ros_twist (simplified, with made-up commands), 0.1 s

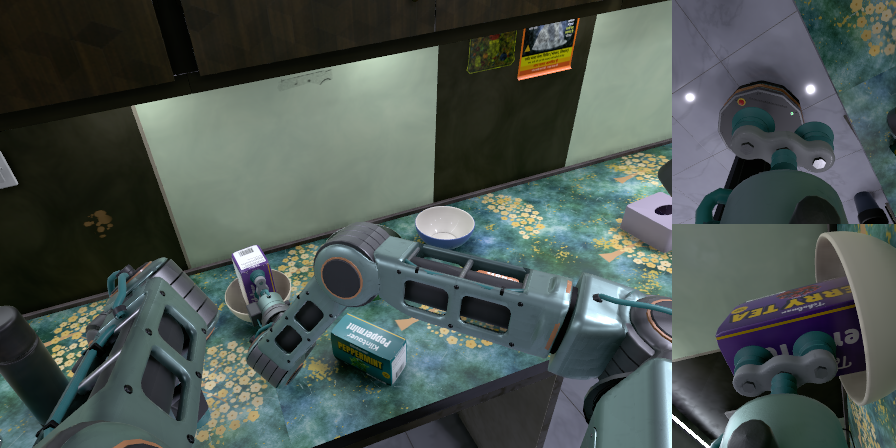R 733 -385 116, 79 -61 -1, -1 0 -100, 40. L 559 -3 253, 0 0 -100, 0 -100 0, 40. Camera 197 188 795, 41 -71 -58, -89 -44 -9

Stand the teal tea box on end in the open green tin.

right_twist: {linear: {x: -0.082, y: 0.057, z: 0.023}, angular: {x: 0.04, y: 0.10, z: 0.04}}
right_gripper: {position: 0.040}
left_twist: {linear: {x: 0.000, y: 0.000, z: 0.000}, angular: {x: 0.00, y: 0.00, z: 0.00}}
left_gripper: {position: 0.040}
